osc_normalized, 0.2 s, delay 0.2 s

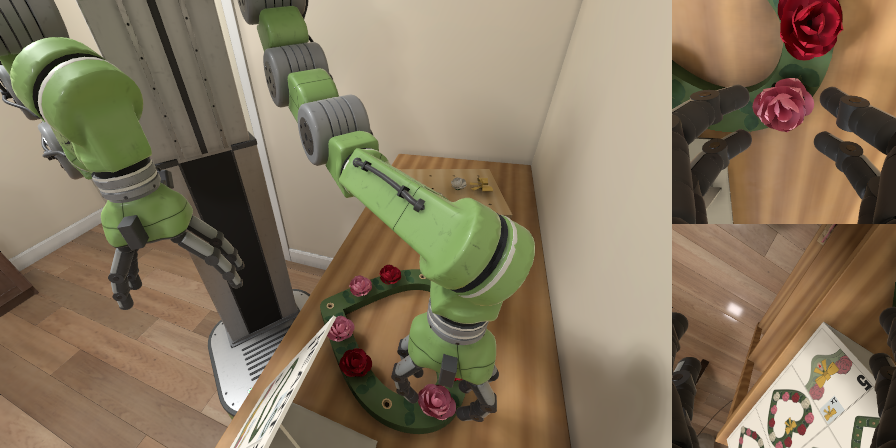R 387 -107 209, 0 0 -100, 31 95 0, 126, tips 18 -74 147, 18 74 147, -18 74 147, -18 -74 147. L 641 151 70, 0 0 -100, 77 64 0, 47, tips 18 32 146, 18 -32 146, -18 -32 147, -18 31 147. Base. Camera 773 -41 512, -73 34 -58, 48 87 -8

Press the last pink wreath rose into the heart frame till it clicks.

[0.000, 0.000, 0.000, 0.000, 0.000, 0.000, -1.00, 0.000, 0.000, 0.000, 0.000, 0.000, 0.000, 0.000, 0.000, 0.000, 0.000, 0.000, 0.000, 0.002, -0.001, -0.006, 0.000, 0.000, 0.000, 0.52, 0.002, -0.066, -0.001, 0.000, 0.063, 0.007, 0.000, 0.073, 0.000, 0.000, -0.071, 0.000, 0.000, 0.000, 0.000]
